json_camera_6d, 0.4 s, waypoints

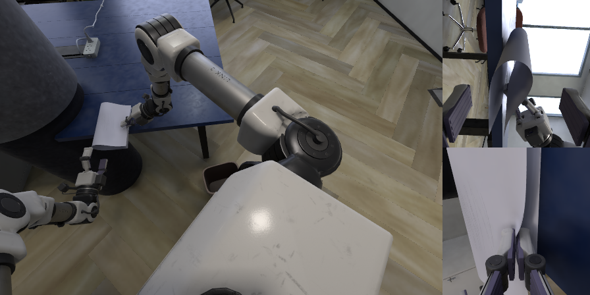R -417 -101 789, -86 35 38, 49 35 80, 1. L -485 29 709, -12 -86 49, 0 -49 -87, 86. Camera 1414, 0 -48 -88
{"right": {"position": [-0.417, -0.101, 0.789], "rotation": [-0.144, -0.871, 0.470, 0.490, 0.349, 0.798], "gripper": 0.001}, "left": {"position": [-0.485, 0.029, 0.709], "rotation": [-0.993, 0.106, -0.057, -0.003, -0.494, -0.870], "gripper": 0.086}}

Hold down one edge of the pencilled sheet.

{"right": {"position": [-0.417, -0.100, 0.790], "rotation": [-0.144, -0.871, 0.470, 0.492, 0.349, 0.798], "gripper": 0.000}, "left": {"position": [-0.492, -0.027, 0.740], "rotation": [-0.993, 0.107, -0.056, -0.004, -0.494, -0.869], "gripper": 0.086}}
